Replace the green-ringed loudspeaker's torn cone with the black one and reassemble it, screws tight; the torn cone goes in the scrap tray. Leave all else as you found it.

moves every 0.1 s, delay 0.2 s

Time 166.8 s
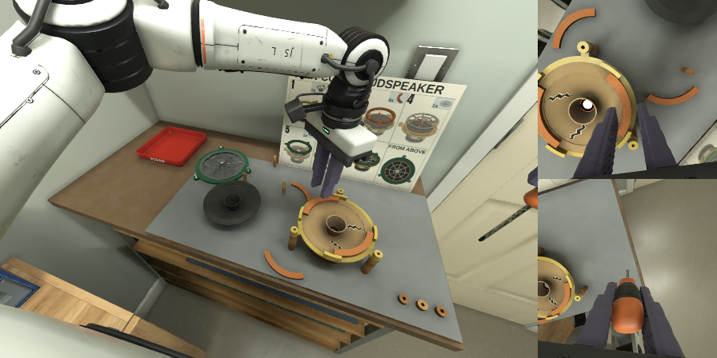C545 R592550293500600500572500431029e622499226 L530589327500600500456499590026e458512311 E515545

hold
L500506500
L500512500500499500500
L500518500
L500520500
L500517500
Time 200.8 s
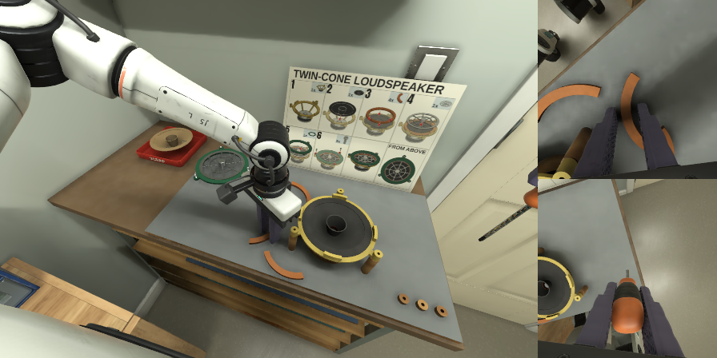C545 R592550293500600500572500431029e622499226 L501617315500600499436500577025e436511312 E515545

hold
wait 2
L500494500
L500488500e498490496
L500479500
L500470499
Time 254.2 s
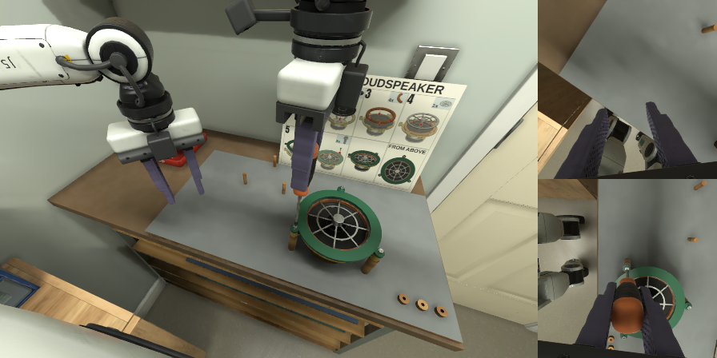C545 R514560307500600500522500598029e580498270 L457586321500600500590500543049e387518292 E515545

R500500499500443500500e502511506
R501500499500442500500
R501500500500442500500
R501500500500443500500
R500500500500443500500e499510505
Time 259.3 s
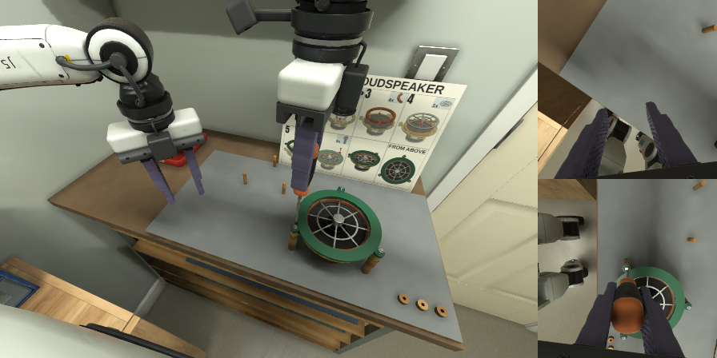C545 R514560307500600501522499598029e579495269 L457586321500600500590500543049e387518292 E515545

R500500500500443500500
R501501499500443500500
R501500499500443500500e502512506
R500500500500443500500
R500500500500442500500
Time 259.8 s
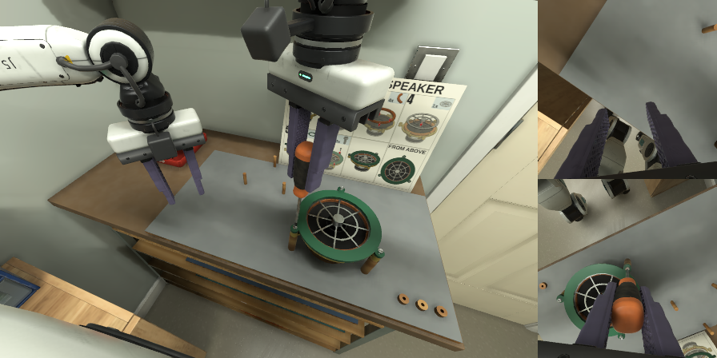C545 R515560307500600500423500564029e581503273 L457586321500600500590500543049e387518292 E515545

R500500500500442500500e500511505
R500501500500447500500
R500503500500467500500
R500505500501488499500
R500504500
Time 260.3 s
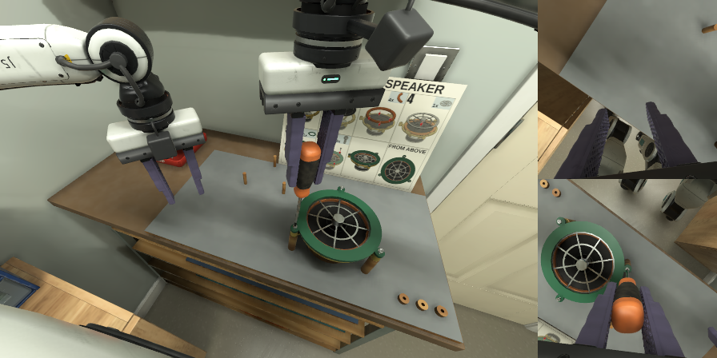C545 R515561307500600500403499476029e581509275 L457585321500600500590500543049e387517292 E515545

hold
hold
R501502501500525500500
R500502500500549500500
R500502500500558500500e500487494
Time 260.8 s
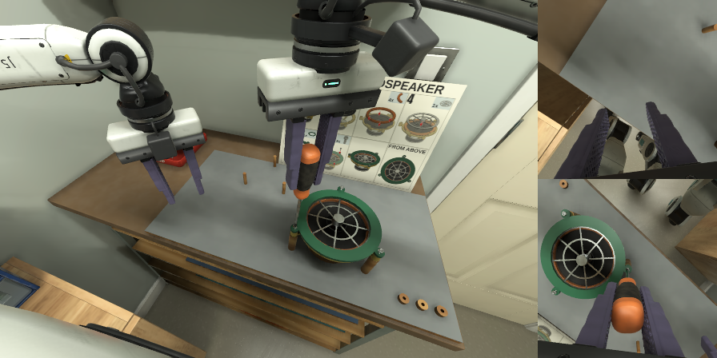C545 R515561307500600500401500488029e581508275 L457585321500600500590500543049e387518292 E515545

R500502500500558500500
R500502501500558500500
R500502501500559499500
R500502501500559499500e497484492
R500502500501559500500
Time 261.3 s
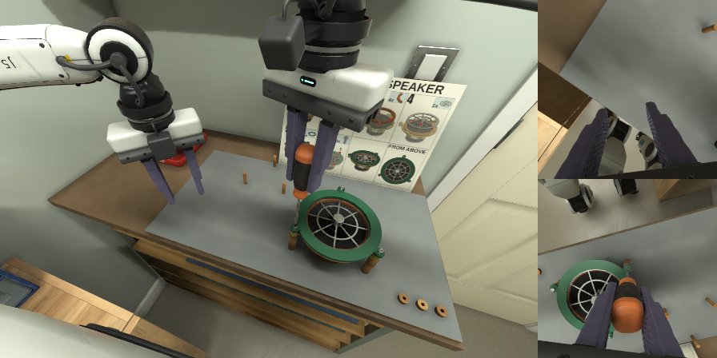C545 R514561307500600500443500582029e580502273 L457586321500600500590500543049e387518292 E515545

R501502500501559500500
R500502501500558500500
R500502501500558499500e493484491
R500502501500558499500
R501502501500559499500
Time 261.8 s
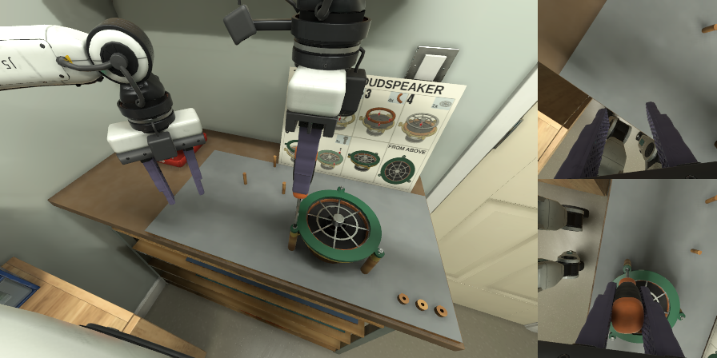C545 R514561307500600500547500588029e578494268 L457586321500600500590500543049e387518292 E515545

R501502501500559500500e492483489
R501502500500558500500
R501502500501558499500
R500502500500558499500
R501502500500558499500e485484487
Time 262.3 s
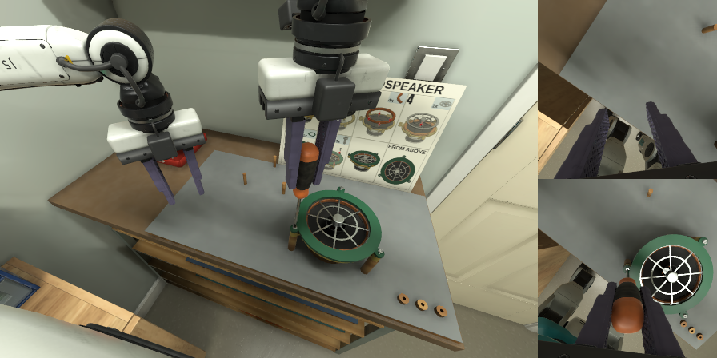C545 R514561307499600500600501499029e574485262 L457586321500600500590500543049e387518292 E515545

R501502500500559499500
R501502500500559499500
R501502500500558499500
R501502500500554499500e481486486
R500499500500534499500
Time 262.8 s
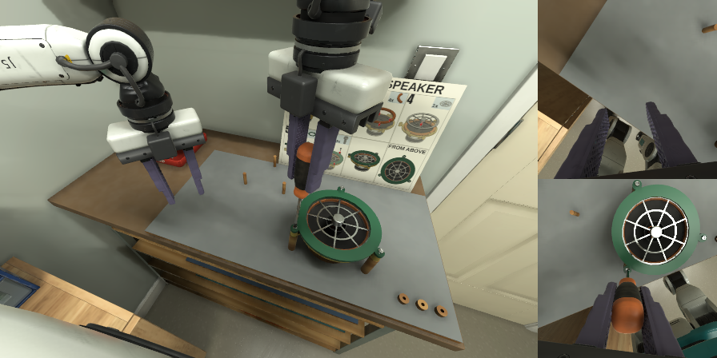C545 R515561307500600500545500411029e567477255 L457586321500600500590500543049e387518292 E515545

R500496500500508499500
R500495500500478500500
R500496500500454500500
R500498501500444500500
R500500501500443500500
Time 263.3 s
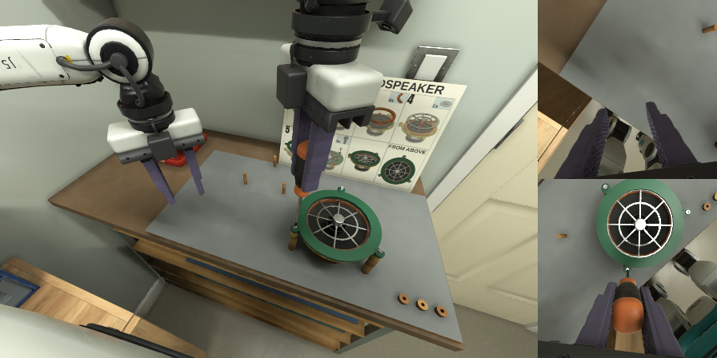C545 R515560307500600500550500413029e567477255 L457586321500600500590500543049e387518292 E515545

R500500500500443501500e514513512
R500500499500443501500
R500500500500443500500
R499501500500443500500
R499500500500443500500
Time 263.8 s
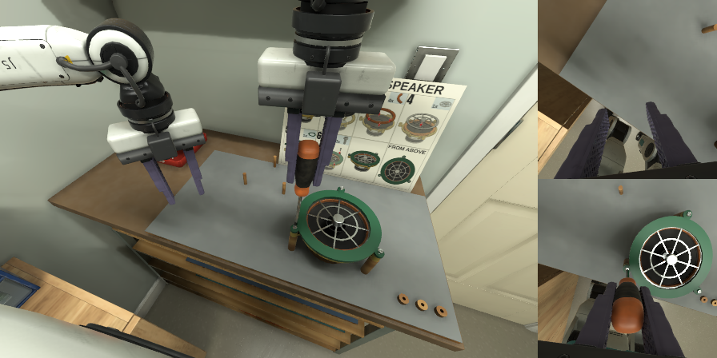C545 R515560307500600500600500504029e574486262 L457586321500600500590500543049e387518292 E515545

R500500500500443500500e507514509
R500500500500443500500
R500500499500443500500
R500501499500442500500
R500501500500442500500e503513508
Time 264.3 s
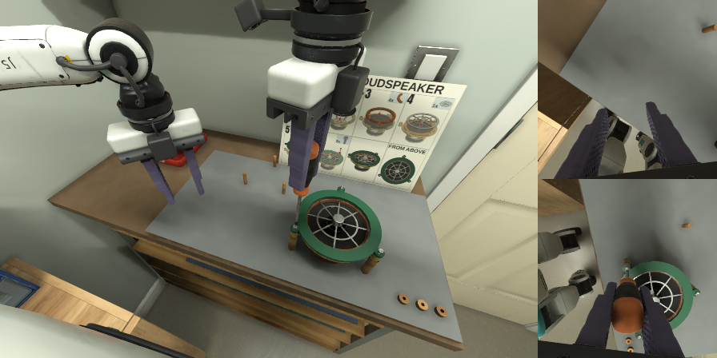C545 R515560307500600500543500590029e579494268 L457586321500600500590500543049e387518292 E515545

R500500500499443500500
R500499499500443500500
R500500499500443500500
R500501500500443500500e501511506
R500501500500442500500
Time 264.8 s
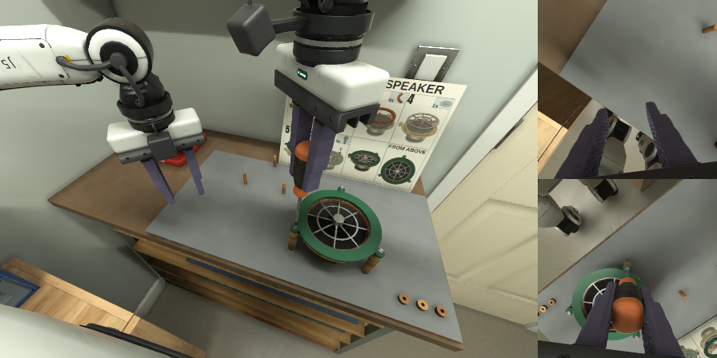C545 R515560307500600500439500579029e581502272 L457586321500600500590500543049e387518292 E515545

R500500500500442500500
R501500500500443499500
R500500500500447499500
R500503500500467500500
R500505500500488500500
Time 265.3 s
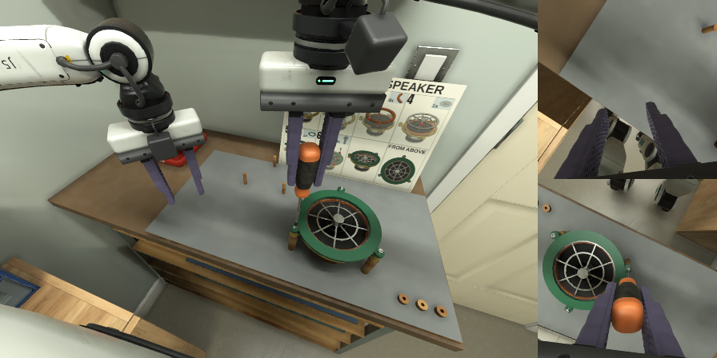C545 R515560307500600500401500485029e581509276 L457586321500600500590500543049e387518292 E515545

R500504500
hold
hold
R500502500500525500500e500493497
R500502500500549500500
R500502500500557500500
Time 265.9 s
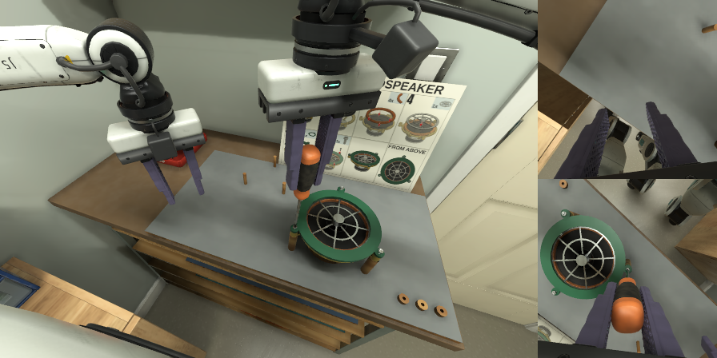C545 R515561307500600500402500479029e581509276 L457586321500600500590500543049e387518292 E515545

R500502500500558499500
R500502501500559499500e499485493
R500502501500559500500
R500502500501558500500
R500502500501558499500
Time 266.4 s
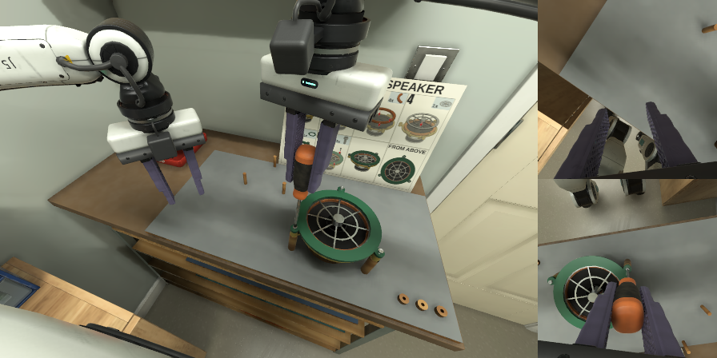C545 R514562307500600500435500576029e581502273 L457586321500600500590500543049e387518292 E515545

R500502501500559500500e496484491
R501502501500559500500
R501502501500558499500
R500502501500558499500
R501502501500559499500e493483490
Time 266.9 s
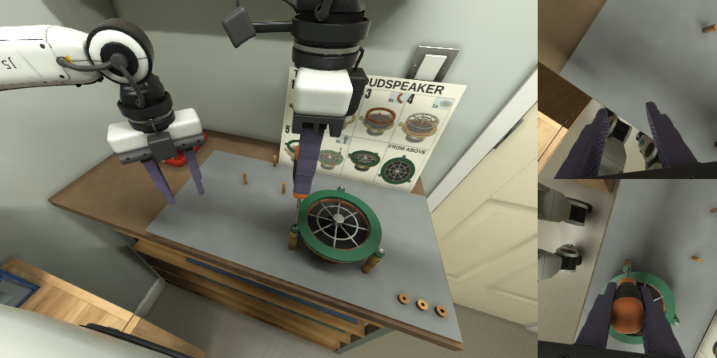C545 R514561307500600500537500593029e579495269 L457586321500600500590500543049e387518292 E515545

R501502500501559499500
R501502500501558499500
R501502500500558499500
R501502501500558499500e488484488
R501502500500558499500
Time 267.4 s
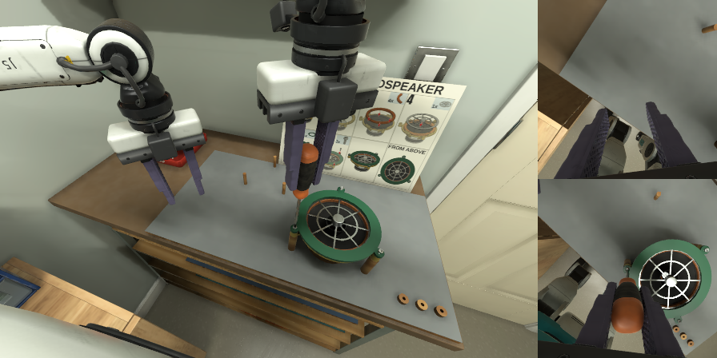C545 R514562307500600500600500510029e575487263 L457586321500600500590500543049e387518292 E515545

R501502500500558499500
R501502500500558499500e483483486
R501502500500558499500
R501501500500554499500
R500499500500534499500
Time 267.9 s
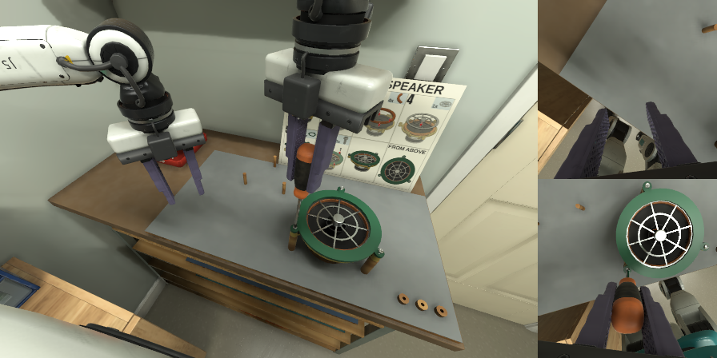C545 R515562307499600500554500416029e567478256 L457586321500600500590500543049e387518292 E515545

R500496500500508499500
R500495500500478499500
R500496500500454500500
R500498500500444501500 L500500500
R500499501500443501500e515513511
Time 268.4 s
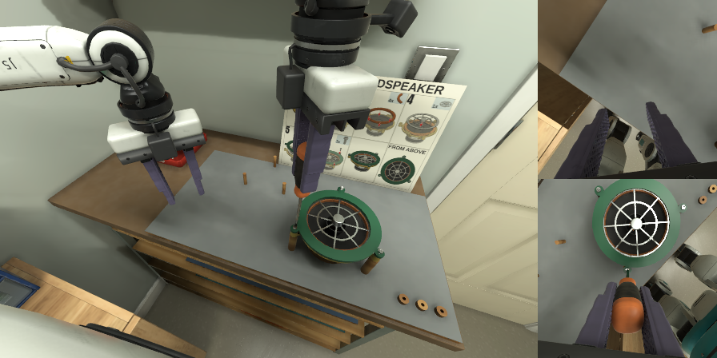C545 R515560307501600500540499409029e568478256 L457586321500600500590500543049e387518292 E515545

R500500500500443500500
R499500500500443500500
R499501500500443500500
R500501500500443500500
R500500499500443500500e508514510
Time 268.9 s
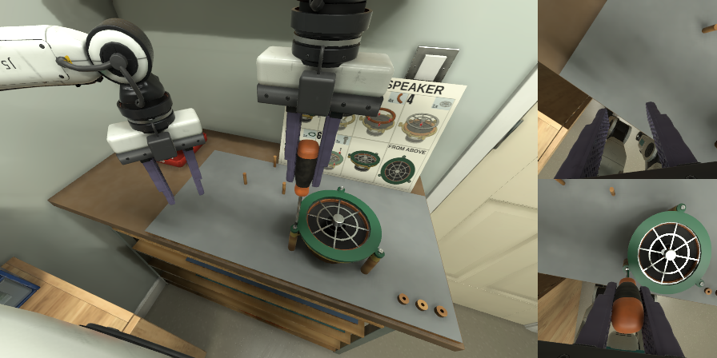C545 R515560307500600500600500493029e575487263 L457586321500600500590500543049e387518292 E515545

R499500499500443501500
R499500500500443501500
R500500500499442500500e504514509
R500500500500442499500
R500501499500443500500
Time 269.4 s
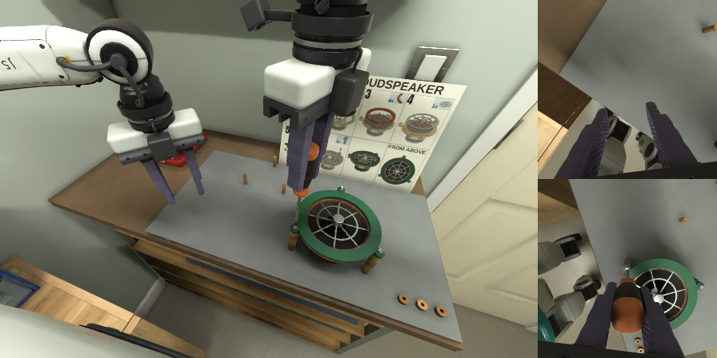C545 R514560307500600500552500585029e579495268 L457586321500600500590500543049e387518292 E515545

R500501499500443500500
R501500500500443500500
R500500500500443500500e501511506
R500500499500442500500
R500500499500442499500
